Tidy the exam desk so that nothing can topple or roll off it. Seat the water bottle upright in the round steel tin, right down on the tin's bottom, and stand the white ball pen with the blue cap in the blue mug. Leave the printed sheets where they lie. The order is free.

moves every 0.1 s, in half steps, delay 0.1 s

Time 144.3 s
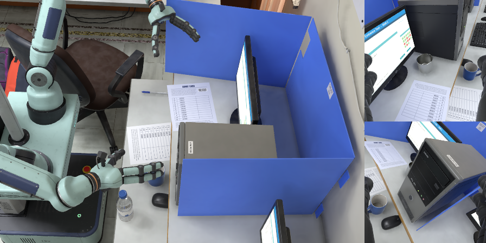C556 R480813423568539562573460445152t500408677i515590678m485590678e351762405 L510815562546537419412509454152t500592677i515409678m485409678e396766591

hold
R496508500500500502500t500504500i500497500m500497500
R492520497500500504500t500507500i500493500m500493500
R484536495501502506500t500509500i500490500m500490500
R479552492503502510500t500510500i500490500m500490500
R473568488503504512500t500509500i500490500m500490500
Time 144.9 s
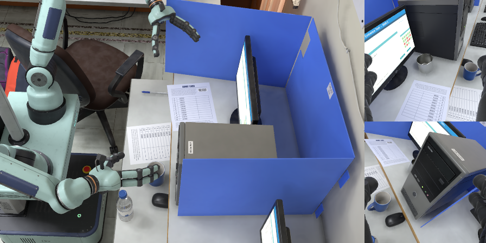C556 R478818422567541562574463444141t500417677i515581679m485581679e351762405 L510815562546537419412509454152t500592677i515409678m485409678e396766591

R467584487503504516500t500507499i500491499m500491499
R461592486502504518500t500506499i500497499m500497499
R459596484502504518500t500499500i500501500m500501500
R461600484502504518500t500505502i500492501m500492501
R461600486502504520500t500498500i500498500m500498500
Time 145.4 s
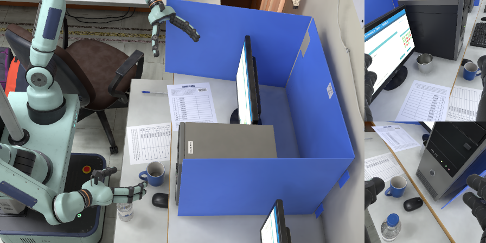C556 R468841419563548561576475440125t500425677i515573678m485573678e353761405 L510815562546537419412509454152t500592677i515409678m485409678e396766591

R459600484502504520500t500502500
R459598484502504520500
R461598484502504520500
R463594485502504518500t500501499
R467584487503502516500
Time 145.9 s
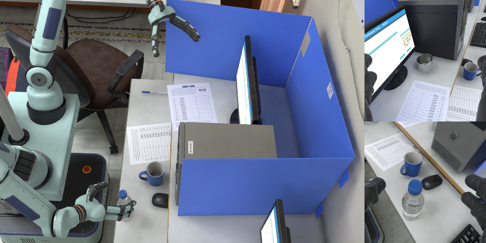C556 R458867415557557560577491437120t500428677i515570678m485570678e364762401 L510815562546537419412509454152t500592677i515409678m485409678e396766591

R471572489503502514500
R477556492501502512500
R482540494499502510500
R490524495
hold
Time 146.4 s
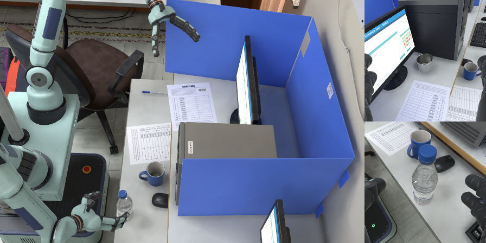C556 R451883412552561560576500435119t500428676i515570678m485570678e377765397 L510815562546537419412509454152t500592677i515409678m485409678e396766591

hold
hold
R505508507t500502500i500498500m500498500
R511520511t500506500i500494500m500494500
R516532520t500509500i500491500m500491500
